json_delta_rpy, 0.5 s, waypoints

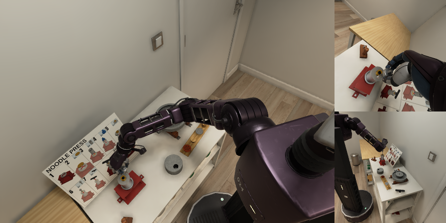R 470 -301 252, -1 -1 -100, 86 51 -1, 18, tips 13 23 104, 20 54 105, 5 54 105, -9 35 47, -18 35 43. Base. Camera 315 74 1097, -11 -59 -80, -96 27 -7

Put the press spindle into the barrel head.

{"arm": {"position": {"x": 24.0, "y": 10.1, "z": 0.4}, "rotation": {"roll": 0.8, "pitch": -0.4, "yaw": 14.2}, "grip": 0.05, "thumb": {"thumb_x": 1.2, "thumb_y": 19.0, "thumb_z": -6.0}, "index": {"index_x": -1.8, "index_y": -8.7, "index_z": -2.8}, "middle": {"middle_x": -0.2, "middle_y": -9.9, "middle_z": -3.9}, "ring": {"ring_x": -0.2, "ring_y": 0.2, "ring_z": -0.1}, "little": {"little_x": 0.6, "little_y": -0.8, "little_z": 0.6}}}
